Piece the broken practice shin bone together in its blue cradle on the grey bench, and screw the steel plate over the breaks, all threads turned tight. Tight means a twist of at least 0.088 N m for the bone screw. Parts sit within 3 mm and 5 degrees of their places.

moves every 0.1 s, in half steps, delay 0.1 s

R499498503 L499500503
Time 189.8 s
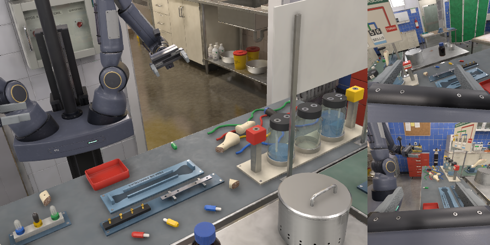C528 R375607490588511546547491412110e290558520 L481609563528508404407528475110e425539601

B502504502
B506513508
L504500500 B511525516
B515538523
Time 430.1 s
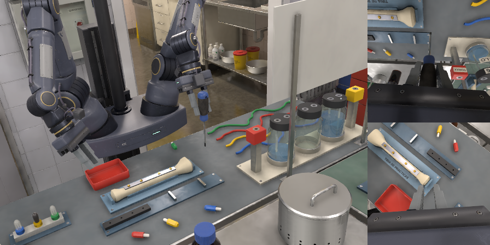C528 R420649474548587487475499403020e388540534 L506632512520590462588501548031e507546604

L561502515514454511500
L564502518513454514500
L567504519511456514500
L566504521510458515500
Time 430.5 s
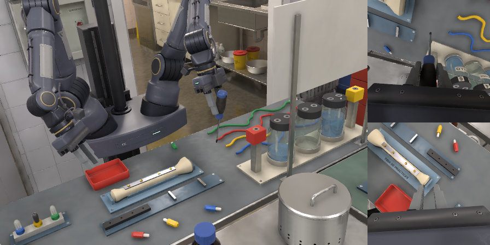C528 R420649473548587487475499403020e388540534 L520633514523595480565501576031e511548599

L569504527511454517500
L569504528510454520500
L569508531508456521500e530520494
L566508535505458520500
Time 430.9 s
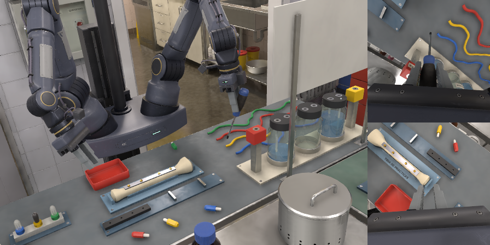C528 R420649474548587487475499403020e388540534 L533634518516598492540501592031e515550596

L568508540503458521500
L566510544502458521500
L565512546500456522500
L559512549500458522500
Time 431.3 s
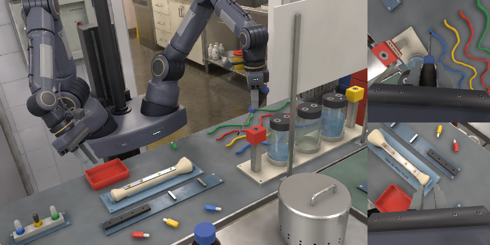C528 R420649474548587487475499403020e388541535 L548636526501600499509501600031e521554596

L557514552497458521500
L554514556494456521500
L551514560493456521500
L547516560491458522500
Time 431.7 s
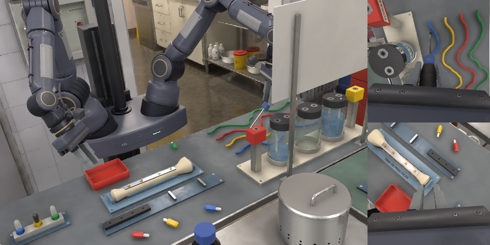C528 R420649474548587487475499403020e388541535 L563640538483598494472501596031e526558599

L543518561490458520500
L540518563487458520500
L536518565485456520500e517516540
L531518563485456519500e514514542
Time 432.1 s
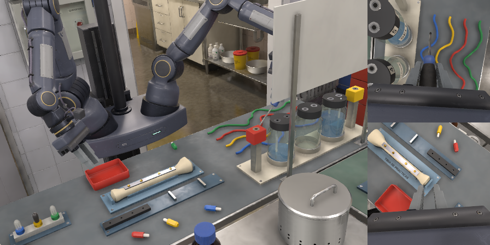C528 R420649474548587487475499403020e388541535 L572643549472594481446501584031e530561605

L525518561485458514500e507512541
L522520558484458512500e502508541
L517520558482456513500
L515520557481456511500
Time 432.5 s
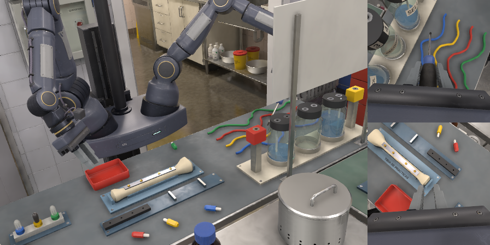C528 R420649474548587487475499403020e388541535 L580649564470586458419501559031e532564615

L513520554480456510500
L511518550479458508500
L509518547480456505500
L508518543479456503500
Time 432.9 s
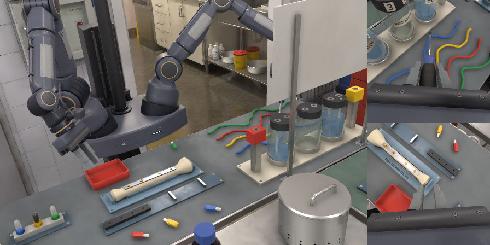C528 R420649474548587487475499403020e388540534 L583653574479577440406500533031e531564623

L506518539480456501500
L509522536482456500500
L509522531482458500500
L502514519488474499500
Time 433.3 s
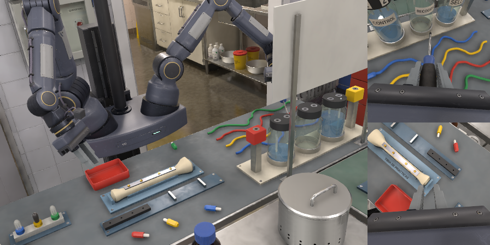C528 R420649474548587487475499403020e388540534 L586658584503565424400500496031e528564630

L499504507
hold
hold
L496496502500500500500
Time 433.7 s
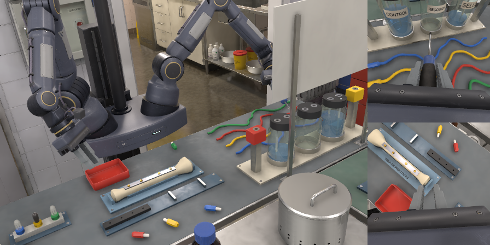C528 R420649474548587487475499403020e388540534 L587660586512562422401500484031e528565632

hold
L497512504496490500500
L499540507489472496500
L492562506485460496500
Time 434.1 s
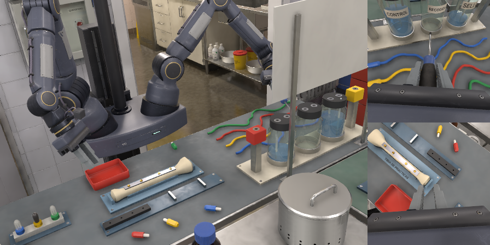C528 R420649474548587487475499403020e388540534 L587660587513561422401500483031e528565633

L480568501487462495500
L479564497491472495500
L485554496496484497500
L492538497
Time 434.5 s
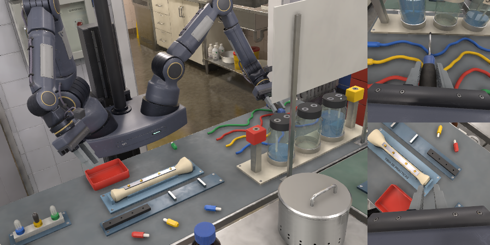C528 R420649474548587487475499403020e388540534 L584675587537553423410500457031e531573641

L496520500500498500500
L498510501
L498506501
L498504501e499508507
